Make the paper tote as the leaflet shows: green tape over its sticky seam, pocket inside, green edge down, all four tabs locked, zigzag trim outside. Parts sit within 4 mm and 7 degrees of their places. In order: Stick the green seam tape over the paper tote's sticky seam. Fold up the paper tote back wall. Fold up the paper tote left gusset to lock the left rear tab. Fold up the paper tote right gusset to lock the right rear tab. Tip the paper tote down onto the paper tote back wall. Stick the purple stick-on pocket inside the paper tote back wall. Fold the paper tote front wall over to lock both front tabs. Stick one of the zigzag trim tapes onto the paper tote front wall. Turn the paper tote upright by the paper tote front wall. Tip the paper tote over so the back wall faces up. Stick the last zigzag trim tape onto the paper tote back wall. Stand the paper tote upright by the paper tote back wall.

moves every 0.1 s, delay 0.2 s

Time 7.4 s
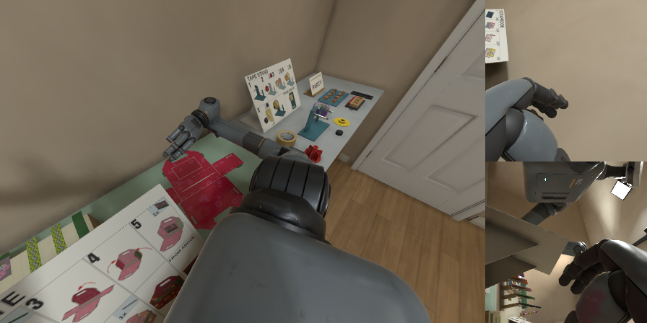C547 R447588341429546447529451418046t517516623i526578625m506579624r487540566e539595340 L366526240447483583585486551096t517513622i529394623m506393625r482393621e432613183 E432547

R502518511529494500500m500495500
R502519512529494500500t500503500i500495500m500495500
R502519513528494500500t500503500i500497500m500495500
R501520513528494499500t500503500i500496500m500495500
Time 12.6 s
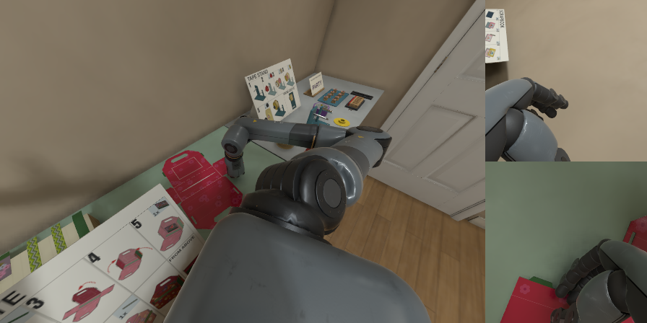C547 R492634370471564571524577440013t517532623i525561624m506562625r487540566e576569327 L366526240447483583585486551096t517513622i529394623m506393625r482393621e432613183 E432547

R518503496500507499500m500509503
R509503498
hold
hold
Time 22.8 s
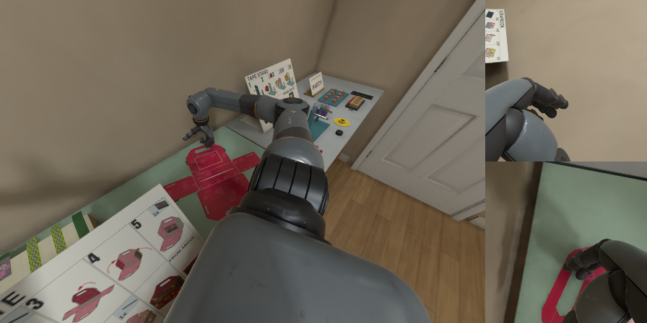C547 R445627402435576492570563534096t516489622i529604624m506606624r487540566e535564354 L366526240447483583585486551096t517513622i529394623m506393625r482393621e432613183 E432547

R500502499
R501502499
R506503500501501500500m500500501
R512502501
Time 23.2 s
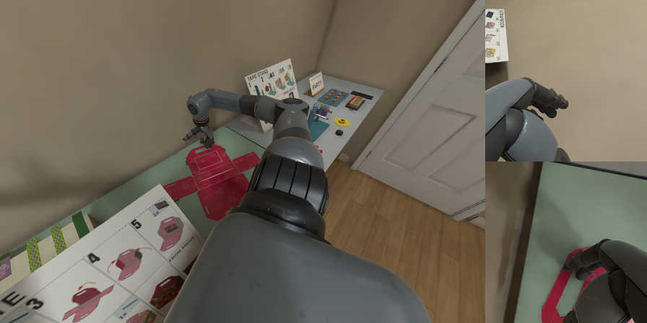C547 R445628402435576493570563534096t516489622i529604624m506605624r487540566e535565354 L366526240447483583585486551096t517513622i529394623m506393625r482393621e432613183 E432547

R517501502500502500500
R521502503500504500500m500504500
R523502503500504500500m500505499
R523502502499504500500m500506499
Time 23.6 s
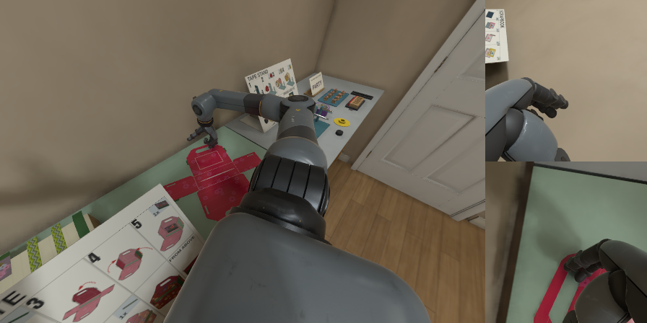C547 R451628403435576495571563532096t516489622i529604624m506602625r487540566e539562353 L366526240447483583585486551096t517513622i529394623m506393625r482393621e432613183 E432547

R522502502499504500500m500507499
R522502501500504500500m500507499
R522502501500503500500m500508499
R522502500500503500500m500509499
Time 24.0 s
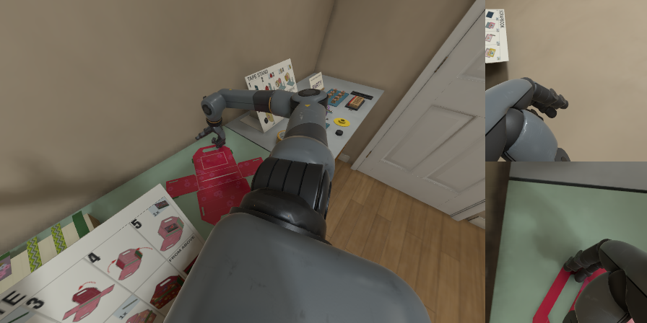C547 R460628404435576499572563528096t516489622i529604624m506601625r487540566e545557351 L366526240447483583585486551096t517513622i529394623m506393625r482393621e432613183 E432547

R522503500500504500500
R523503499499504499500m500510498
R523503499499504499500
R523503498500504500500m500510498
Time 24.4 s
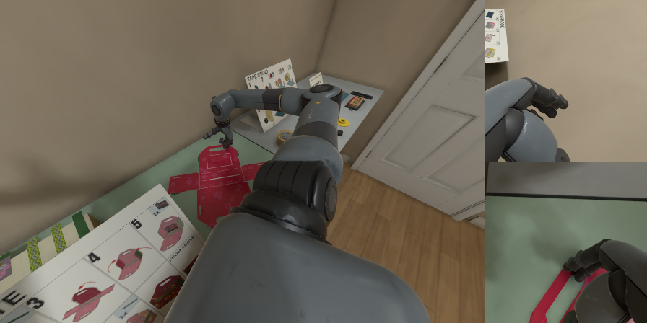C547 R469628404435576503574563524096t516489622i529604624m506602625r487540566e551554349 L366526240447483583585486551096t517513622i529394623m506393625r482393621e432613183 E432547

R524503498500504500500m500510498
R523503498499504500500
R515503499m500510498
R506503500m500510498
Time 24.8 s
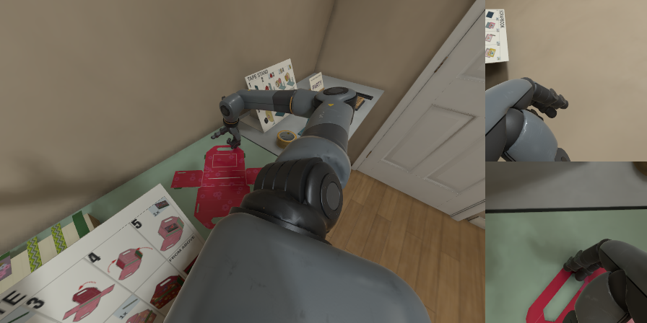C547 R479628404435576507575563520096t516489622i529604624m506604624r487540566e558553345 L366526240447483583585486551096t517513622i529394623m506393625r482393621e432613183 E432547

R501503500
hold
R501503500m500510499
R501502500500500500500t500502500i500499500m500508499
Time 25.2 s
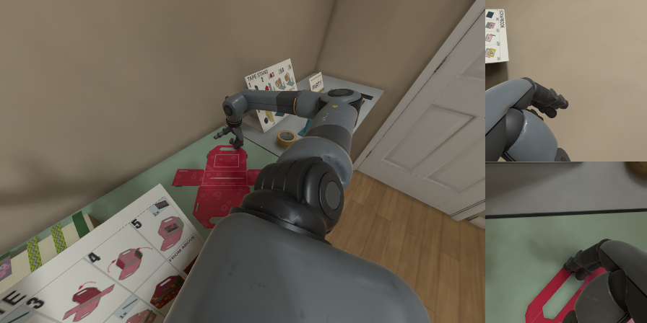C547 R481628404435576507576563518096t516489622i529604624m506605624r487540566e560554343 L366526240447483583585486551096t517513622i529394623m506393625r482393621e432613183 E432547

R499492499
R497479498t500505501i500497500m500504499
R490464492t500510501i499492501m500489501
R486457484t500515501i499487500m500484501e502498499
R489469486t500513500i499488500m500486501e501501499
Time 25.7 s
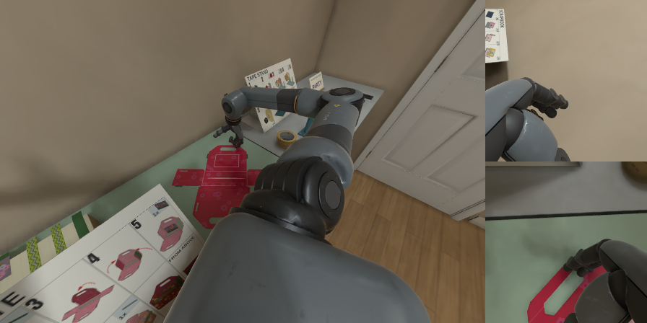C547 R480624403435576507576563518096t517491623i529602624m506612623r487540566e561553343 L366526240447483583585486551096t517513622i529394623m506393625r482393621e432613183 E432547

R495488495t500511500i499489500m500488500
Rt500506500i499495500m500488500
R500501501i500495500m500489500
Rt500508500i500498500m500499500
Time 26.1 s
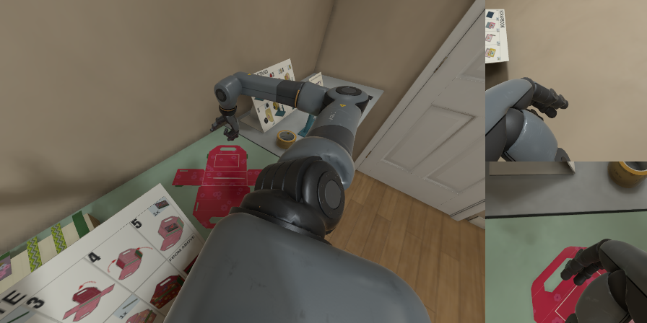C547 R476611398435576507576563518067t517507624i527587625m506594625r487540566e562552343 L366526240447483583585486551096t517513622i529394623m506393625r482393621e432613184 E432547

Rt500501500i500498500m500498500 L499499497499499501500
Rt500504500i500497500m500497500 L497498493498498503500
Rt500497500i500499500m500497500 L495497487495496507500e502501492
L493495480490493511500e503502487
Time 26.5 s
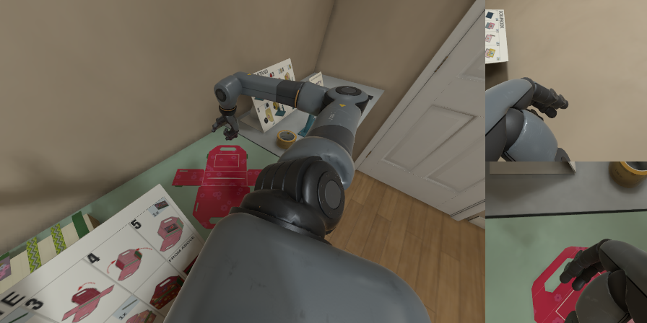C547 R476611398435576507576563518054t517514624i527583625m506586625r487540566e561552342 L366526240447483583585487552096t517513622i529394623m506393625r482393621e432613183 E432547

Ri500501500 L491492473486490514500e504501482
L491490467482487518500e505501477
L492488462477483522500e507501472
L495485460471480525500e508499467
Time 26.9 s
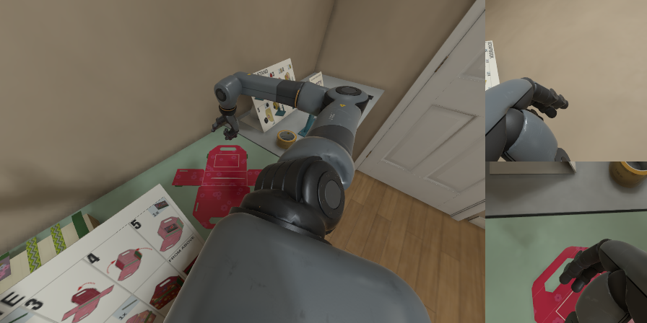C547 R476611398435576507576563518054t517512624i527582625m506583625r487540566e562552342 L363523231441486579579507560096t517513622i529394623m506393625r482393621e433613177 E432547

L500483460466478526500e510497464
L505482462460476528500e512496462
L509482467454473530500e514493460
L513483474448470532500e516489458
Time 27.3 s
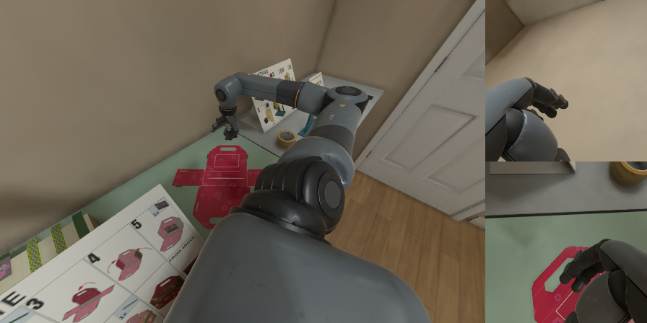C547 R476611398435576507576563518055t517511624i527582625m506583625r487540566e562552342 L360517213423494564548560564096t517513622i529394623m506393625r482393621e437613163 E432547

L516485482443468533500e517485457
L518489491439468533500e518481458
L519495500435468535500
L517503508432470536500
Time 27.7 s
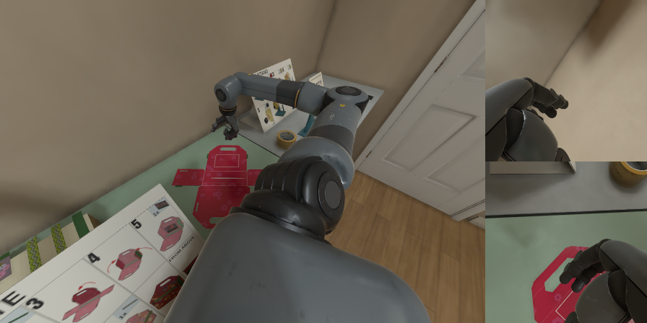C547 R476611398435576507576563518055t517511624i527582625m506583625r487540566e562552342 L365509200405490529491600503096t517513622i529394623m506393625r482393621e443607144 E432547

L513512514429471537500
L510521517428474537500e516463466
L506530516427479537500e516459468
L503536512427484535500
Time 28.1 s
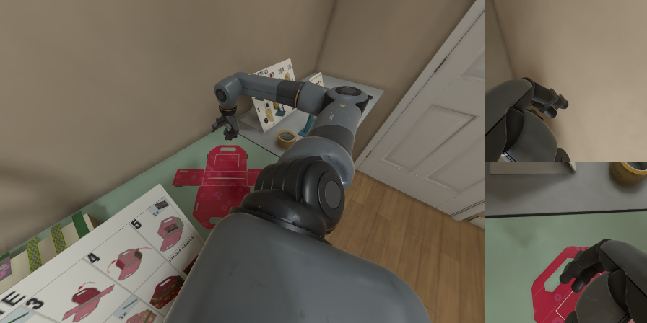C547 R476611398435576507576563518055t517511624i527582625m506583625r487540566e561552342 L373509203411456511471535411096t517513622i529394623m506393625r482393621e451595126 E432547

L500541507427489533500
L498544500428494530500e507456483
L496543493432498525500e504457487
L495539486435501520500e501457491
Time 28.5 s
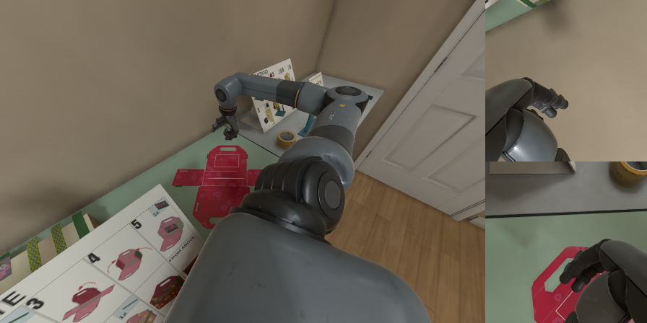C547 R476611398435576507576563518055t517511624i527582625m506583625r487540566e561552342 L375524210434446552508427433096t517513622i529394623m506393625r482393621e457577114 E432547

L495534481439503516500e499458495
L496529477443504512500e498462497
L497522476449505509500e497467500
L498516476454505505500e494471502
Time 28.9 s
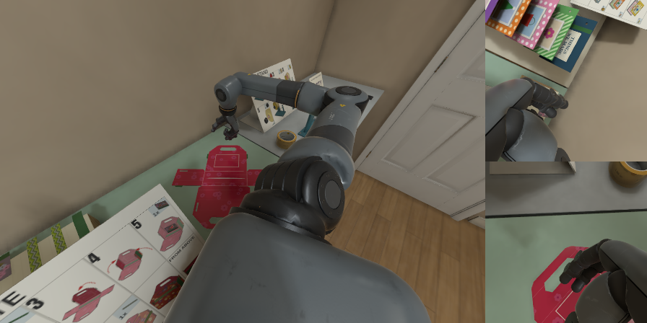C547 R476611398435576507576563518055t517511624i527582625m506583625r487540566e562552342 L374543205445498584538410523096t517513622i529394623m506393625r482393621e459559110 E432547

L499511477461504503500e495473504
L499506480467503502500
L500504484473503500500
L501502488480502499500
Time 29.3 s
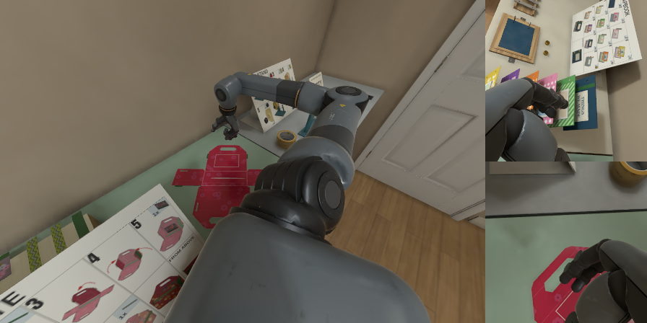C547 R476611398435576507576563518055t517511624i527582625m506583625r487540566e562552342 L373553194449550570549450571096t517513622i529394623m506393625r482393621e457546111 E432547

L500501491486501499500
L500500495492500500500
hold
hold
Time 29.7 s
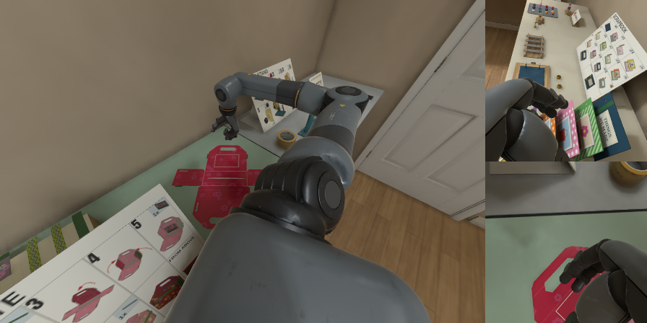C547 R476611398435576507576563518055t517511624i527582625m506583625r487540566e562552342 L373555187451570552552475582096t517513622i529394623m506393625r482393621e455541112 E432547

L500500500 E501500
E515500
E542499
E576498
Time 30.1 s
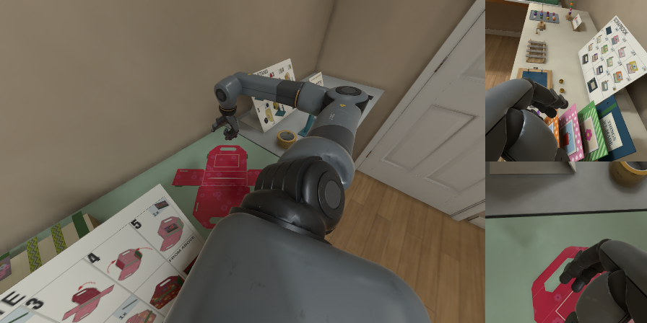C547 R476611398435576507576563518055t517511624i527582625m506583625r487540566e562552342 L373555187451572550551477583096t517513622i529394623m506393625r482393621e455540112 E432547

E607498
E626497
E630497
E619497
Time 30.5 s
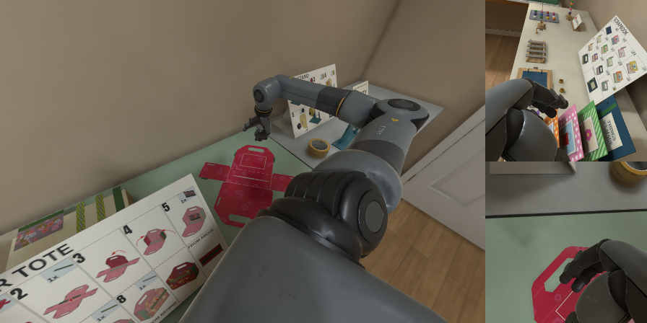C547 R522611399440576524578563497055t517511624i527582625m506583625r487540566e589552322 L366555223466572561572477566096t517513622i529394623m506393625r482393621e425541129 E448547

E595498
E559499
hold
hold
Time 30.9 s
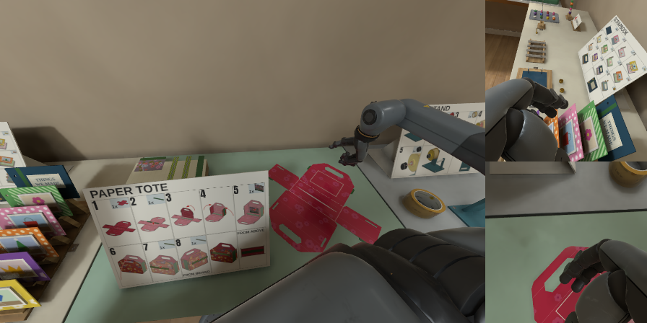C546 R604612365460576551566563459055t517511624i527582625m506583625r487540566e624552265 L381555292502571570595477521096t517513622i529394623m506393625r482393621e384541181 E478546

hold
hold
hold
hold
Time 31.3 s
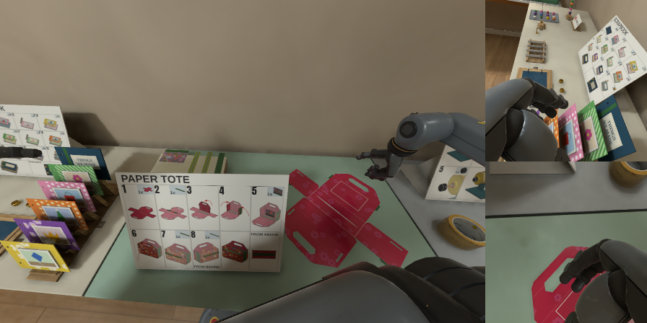C546 R617612354465576555561563452055t517511624i527582625m506583625r487540566e626552253 L388555303509571569597477511096t517513622i529394623m506393625r482393621e380541193 E484546

R481495508503488502500
R461490516506477503500t500499500i500501500
R455488519507473504500
R454487520508472504500i500501500m500501500
R455488520508472504500t500499500
